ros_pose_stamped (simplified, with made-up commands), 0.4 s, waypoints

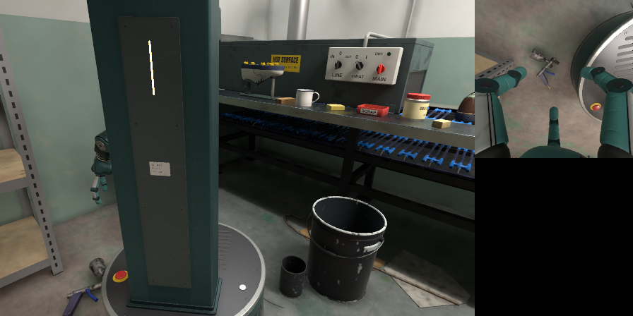R 164 340 404, 0 0 -100, -67 -75 0, 99, tips 0 -58 152, 50 29 152, -50 29 153. Base. Camera -710 -212 910, 93 7 -35, 9 -100 3
pose: {position: {x: 0.1637, y: 0.3396, z: 0.4040}, orientation: {x: -0.935, y: 0.356, z: 0.000, w: 0.002}}
gripper: {position: 0.0991}
thumb: {thumb_x: 0.0000, thumb_y: -0.0582, thumb_z: 0.1523}
index: {index_x: 0.0499, index_y: 0.0288, index_z: 0.1524}
middle: {middle_x: -0.0499, middle_y: 0.0288, middle_z: 0.1526}
base: {forward: 0.0000, left: 0.0000, turn_left: 0.000}

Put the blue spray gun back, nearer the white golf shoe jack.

pose: {position: {x: 0.1637, y: 0.3397, z: 0.3653}, orientation: {x: -0.935, y: 0.356, z: 0.000, w: 0.002}}
gripper: {position: 0.0994}
thumb: {thumb_x: 0.0000, thumb_y: -0.0578, thumb_z: 0.1523}
index: {index_x: 0.0503, index_y: 0.0288, index_z: 0.1524}
middle: {middle_x: -0.0504, middle_y: 0.0288, middle_z: 0.1525}
base: {forward: 0.0002, left: 0.0000, turn_left: 0.001}
